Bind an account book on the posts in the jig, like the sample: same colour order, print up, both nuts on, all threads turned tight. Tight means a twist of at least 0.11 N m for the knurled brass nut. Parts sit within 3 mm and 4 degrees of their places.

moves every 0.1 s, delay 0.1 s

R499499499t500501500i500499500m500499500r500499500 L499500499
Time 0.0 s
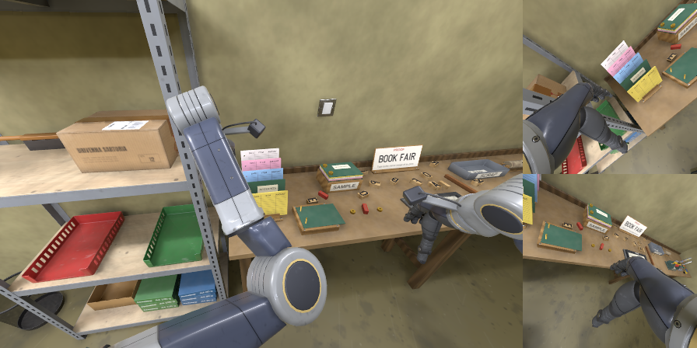C535 R588593318500600500536500593096t515488623i521606624m504606625r487607622l472604602e622582241 L475574353500600500497500400096t515512623i521394624m504394625r487393622l472396602e506571280 E502535

R494501503500500502500t500509501i500491501m500491500r500491500l500493504 L502505497501502501500
R486503509500499506500t500511501i500487501m500488500r500488500l500491505 L507513494502505502500
R475504515501499510500t500515501i500486501m500488500r500488500l501491504 L512522490504509503500
R466504519502499513500t500513500i500488500m500488500r500488500l501490504 L515529486506512505500
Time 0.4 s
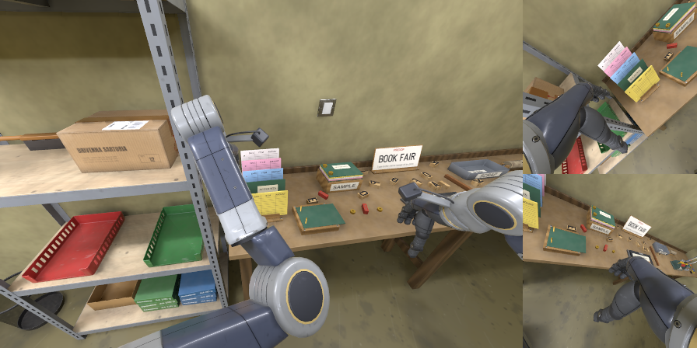C535 R584594321494600500535502594083t515497624i521595625m504597625r487597622l472597606e622583243 L477578352498600502491502400096t515512623i521394624m504394625r487393622l472396602e506574278 E502535

R459504521502498515500t500513500i500489500m500488500r500488500l500492503e490511526 L515532482507514507500
R455502522502497516500t500513500i500489500m500488500r500488500l500487502e489512526 L512531480508514508500
R453501521502498517500t500513500i500488500m500488500r500488500l500487500e486513527 L506529479508514508500
R452499520502498518500t500510500i500488500m500488500r500488500l500490499e485513525 L501527479509513508500
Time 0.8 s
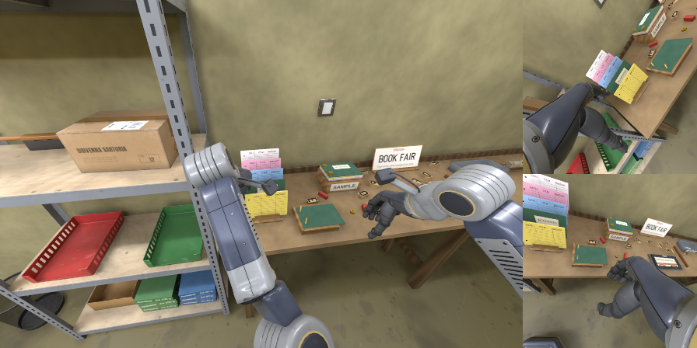C535 R565596330471596502531508595053t515513624i521580626m504582625r488582622l473583610e617587254 L483592345488598515470511405096t515512623i521394624m504394625r487393622l472396602e508590265 E502535

R452497520502498518500t500509500i500487500m500488500r500488500l500491499 L495524480510512509500
R452495519502498518500t500509500i500488500m500488500r500488500l500488500 L488522481511511510500e482538471
R453493518502498518500t500509500i500494500m500489500r500495500l500489500 L478520483511509511500e477538474
R454491517502498518500t500505500i500495500m500495500r500494500l500495500 L467519485511506512500e469539478
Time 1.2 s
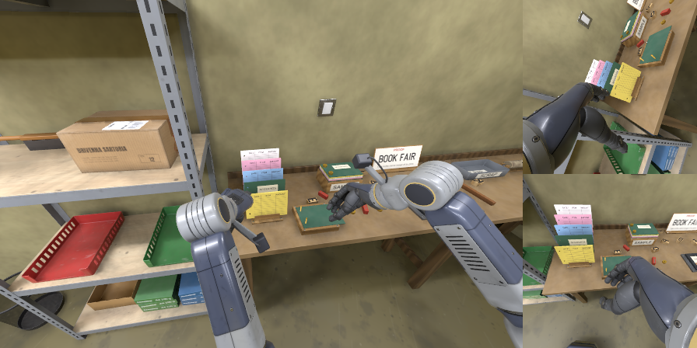C535 R543594340446584502525514596026t515525625i521565626m504567626r488567622l472569609e610593266 L479602338478592533451519415096t515512623i521394624m504394625r487393622l472396602e503608251 E502535

R455489516502498518500t500504500m500497500l500497500 L458517488509503511500e466535484
R456488515502498519500t500502499i500497499m500499499 L452515492506500510500e467528490
R459487514502498519500t501512497i500493498m500496499 L449515494504496507500e470521495
R461485513503498518500t500503499i500498499m500499499 L448515495502493505500e475517499
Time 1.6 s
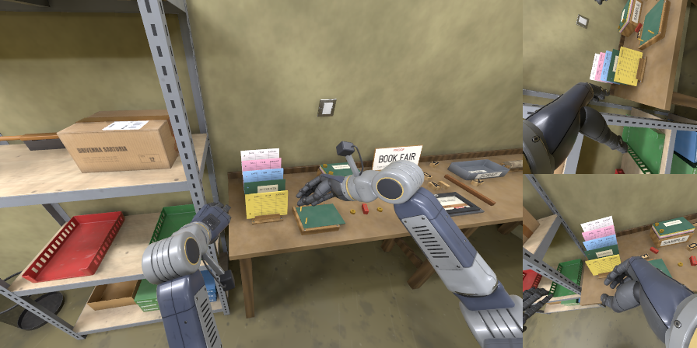C535 R523589347424565502517518597016t515530624i521561625m504562625r488563622l472565609e602599274 L460609334465582545446521419096t515512623i521394624m504394625r487393622l472396602e489623244 E502535

R462483511503498518500t501508498i500496499m500498499 L448514494500491503500e480512502
R464481511502498518500t499496502i500504501m500501501 L449514493499490502500e484508504
R468481510502498517500m500501501 L449515491499489501500e486507504
R472482508502498516500 L449515489498488499500e488505506
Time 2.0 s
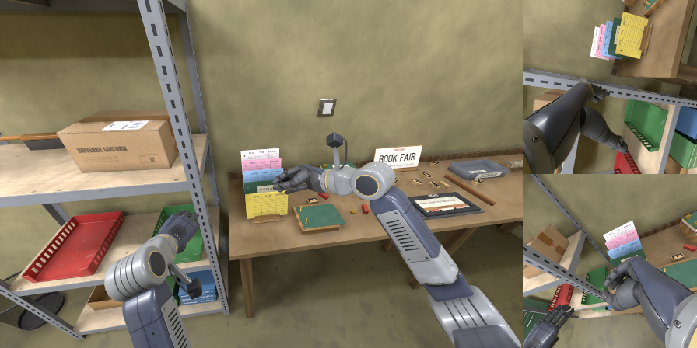C535 R507580352410543500509518598010t515535623i521559625m504561625r488563622l472565609e593603279 L437616331456581539456519412096t515512623i521394624m504394625r487393622l472396602e479629244 E502535

R479485505501499513500 L450514487498488498500e489503507
R486489503501499509500t500499500 L451515485498487498500e490503508
R492493501501499506500 L452515482498487498500e491503508
L454515479498486497500e491502509
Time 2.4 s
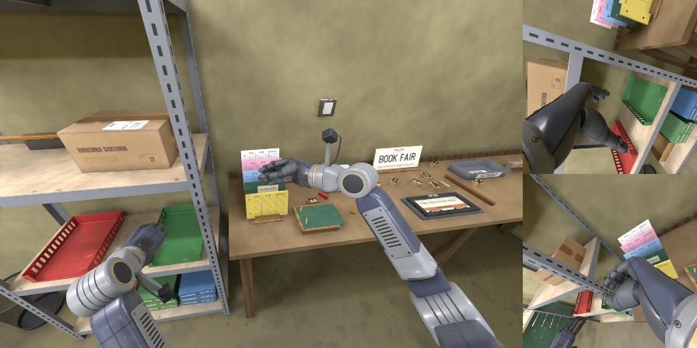C535 R498574355404526499503517598015t515532625i521562625m504562625r488563622l472565609e587605282 L415623325452583528474517405096t515512623i521394624m504394625r487393622l472396602e474631246 E502535

L455514476498486496500e491502509
L456514473498485496500e490501510
L457514471498485495500e489501509
L458513469499485495500e488502508
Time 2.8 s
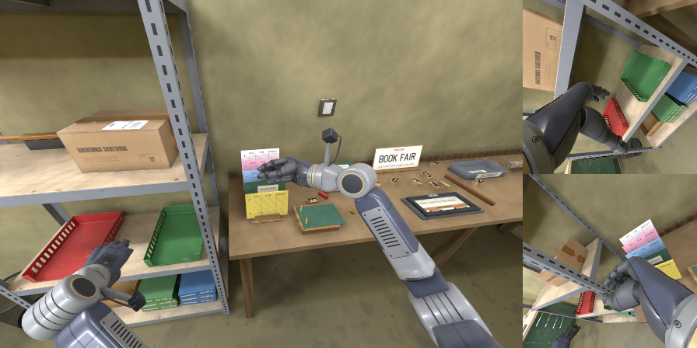C535 R498573355403525498503517598015t515531625i521562625m504562625r488563622l472565609e586606282 L398628315452586517494515401096t515512623i521394624m504394625r487393622l472396602e470632250 E502535

L460512466500485495500e488502507
L462513463500484495500e487503505
L465512461500484495500e486503504
L467511459500484495500e486503503
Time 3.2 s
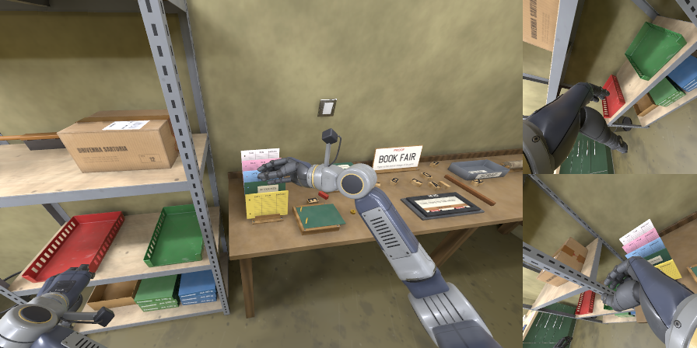C535 R498574355403525498503517598015t515531625i521562625m504562625r488563622l472565609e586606282 L378635298458591504521514403096t515512623i521394624m504394625r487393622l472396602e464633253 E502535

L470510459501485496500
L475508462501486496500
L481506468501489497500
L487504477501492498500
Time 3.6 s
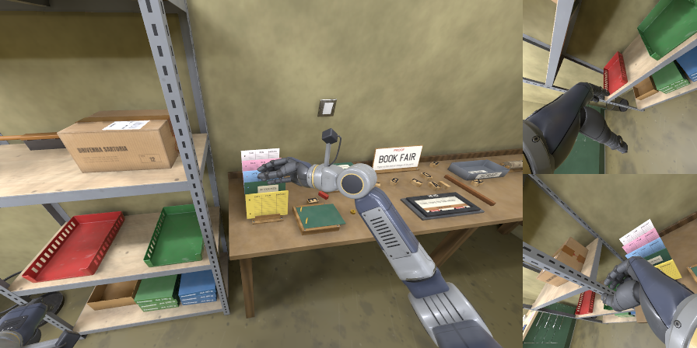C535 R498574355403525498503517598015t515531625i521562625m504562625r488563622l472565609e586606282 L366640281464593496543513411096t515512623i521394624m504394625r487393622l472396602e458635253 E502535

L493502486500495499500
hold
L500500499
hold
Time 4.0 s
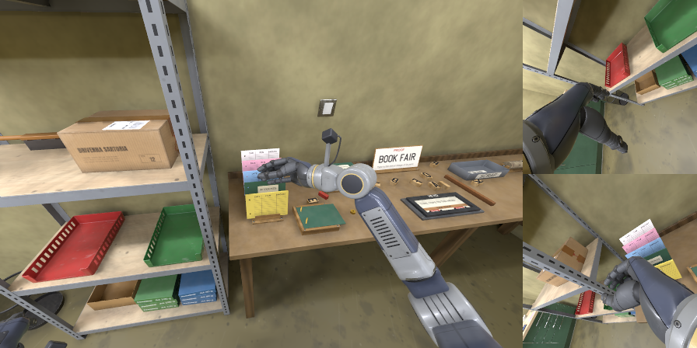C535 R498574355403525498503517598015t515531625i521562625m504562625r488563622l472565609e586606282 L364641276466594495548513413096t515512623i521394624m504394625r487393622l472396602e455635252 E502535

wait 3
R500499498 L500499498
hold
R500499498 L500499499
hold
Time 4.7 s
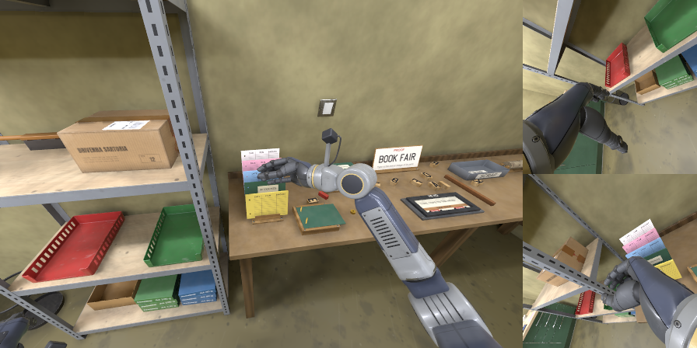C535 R498574355403525498503517598015t515531625i521562625m504562625r488563622l472565609e586606282 L364641276466594495548513413096t515512623i521394624m504394625r487393622l472396602e455635252 E502535

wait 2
B503496501
B508489503
L502499500 B514482506
B520476507
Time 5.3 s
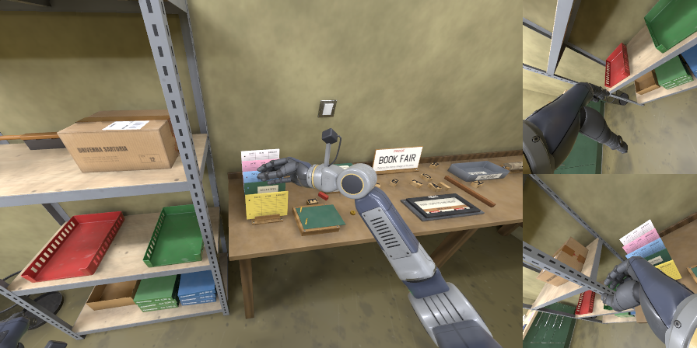C535 R498573355403526499503517598015t515531625i521562625m504562625r488563622l472565609e588606283 L364641276466594495548513413096t515512623i521394624m504394625r487393622l472396602e457635253 E502535

B525470509
B529464511
B533459512
B536455513
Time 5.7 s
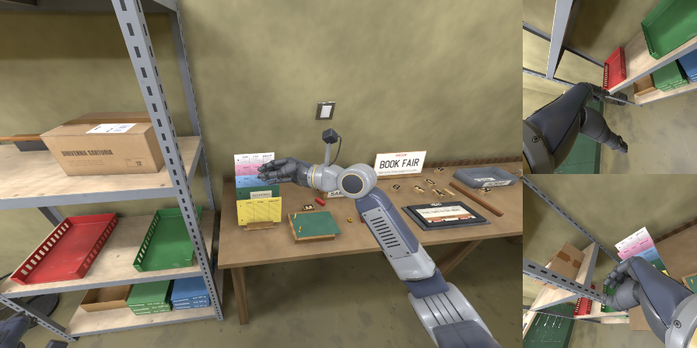C535 R498574355403525499503517598015t515531625i521562625m504562625r488563622l472565609e587606282 L364641276466594495548513413096t515512623i521394624m504394625r487393622l472396602e456635252 E502535

B539452515
B541450516
B543448516
B543447516
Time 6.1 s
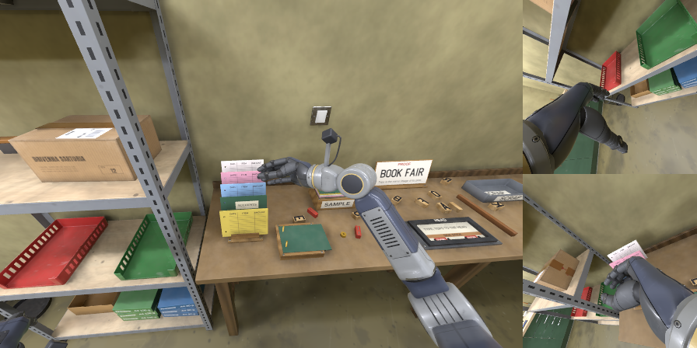C535 R498573355403525498503517598015t515531625i521562625m504562625r488563622l472565609e586606283 L364641276466594495548513413096t515512623i521394624m504394625r487393622l472396602e455635252 E502535

B543447516
B542448515
B541450515
B539453514
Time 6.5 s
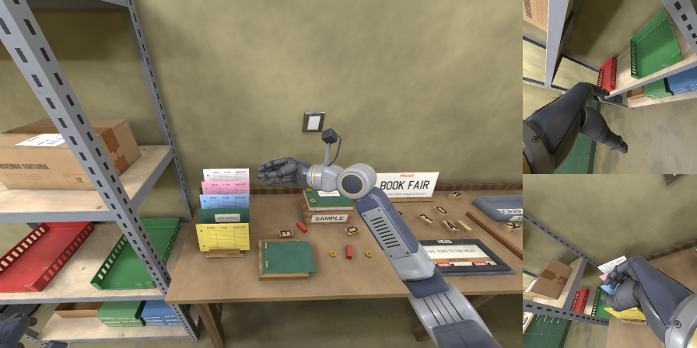C535 R498573355403525498503517598015t515531625i521562625m504562625r488563622l472565609e586606282 L364641276466594495548513413096t515512623i521394624m504394625r487393622l472396602e455635252 E502535

B536456513
B532460512
B528466511
B523471509
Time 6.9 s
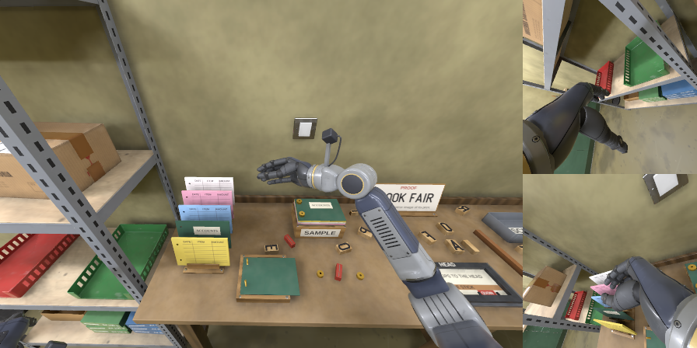C535 R498574355403525498503517598015t515531625i521562625m504562625r488563622l472565609e586606282 L363640276466594495548513413096t515512623i521394624m504394625r487393622l472396602e455635251 E502535

B518477507
B513484505
B508491503
hold
